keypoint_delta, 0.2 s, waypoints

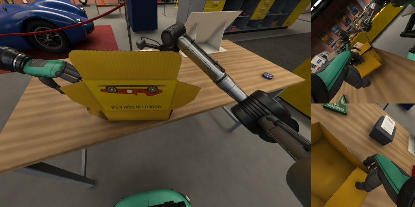R 25 339 411, 2 94 -35, -23 35 91, 56, tips 16 11 124, 21 80 126, 4 83 125, -12 76 122, -27 78 109. L -279 288 302, 40 91 7, -92 40 -1, 62, tips 15 -8 124, 21 -85 125, 4 -86 125, -13 -86 122, -27 -88 109. Base. Head -9 35. Camera 1191, 3 76 65, 100 -4 0

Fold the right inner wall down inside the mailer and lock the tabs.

R501501499498503505500499497t499503500i500498500m500500500r500500500l500500500 L534497512521496474508490481i500500500m500500500r500500500l499501501 B500500500
